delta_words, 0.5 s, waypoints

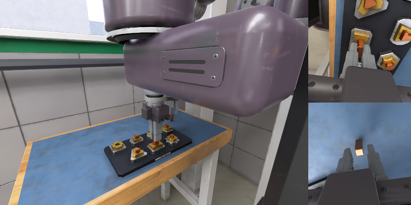R 97 279 723, 0 100 0, 96 0 29, 30. L 3 264 447, 1 100 -1, -58 1 82, 11. Base. Camera 1134, 0 29 96, 100 1 0

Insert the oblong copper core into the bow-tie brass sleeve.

R down 5 L down 13 close 11 B500500500
